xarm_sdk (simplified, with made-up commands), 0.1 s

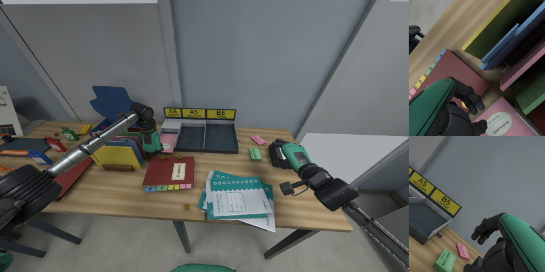R 477 -251 999, 62 10 -78, 77 13 63, 42, tips 15 18 124, 24 75 126, 7 75 125, -10 40 66, -21 39 59. L 563 256 943, 64 -9 -77, 76 -11 64, 15, tips 15 -32 125, 23 -62 125, 6 -62 125, -10 -40 66, -21 -39 59. Base. Head 3 38. Camera 104 5 1404, 76 4 -65, 5 -100 0
right.set_servo_cartesian([477.0, -250.8, 998.9, 140.9, 0.0, 99.5])
right.set_gripper_position(369)
right.move_thumb(14.8, 18.1, 123.9)
right.move_index(23.7, 74.8, 125.5)
right.move_middle(6.6, 74.9, 125.2)
right.move_ring(-9.9, 40.0, 66.0)
right.move_little(-21.0, 39.3, 59.2)
left.set_servo_cartesian([562.9, 255.8, 942.7, 140.1, 0.0, 81.9])
left.set_gripper_position(133)
left.move_thumb(15.0, -31.8, 124.6)
left.move_index(23.4, -61.6, 125.5)
left.move_middle(6.1, -62.0, 125.1)
left.move_ring(-9.8, -40.3, 65.9)
left.move_little(-21.4, -39.4, 59.2)
base.move(0.0, 0.0, 0.0)
head.move(3.0, 38.0)

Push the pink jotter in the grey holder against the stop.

right.set_servo_cartesian([477.3, -251.1, 998.6, 140.9, 0.0, 99.5])
right.set_gripper_position(372)
right.move_thumb(15.4, 17.6, 123.9)
right.move_middle(6.6, 74.6, 125.3)
right.move_ring(-10.0, 40.0, 65.9)
right.move_little(-21.4, 39.4, 58.6)
left.set_servo_cartesian([564.9, 259.9, 914.4, 139.9, 0.0, 81.9])
left.set_gripper_position(132)
left.move_thumb(15.5, -31.7, 124.2)
left.move_index(23.4, -61.7, 125.5)
left.move_middle(6.6, -62.2, 125.0)
left.move_ring(-9.8, -40.3, 65.7)
left.move_little(-20.9, -39.5, 58.4)
base.move(-0.1, -0.1, 0.0)
head.move(3.1, 37.9)
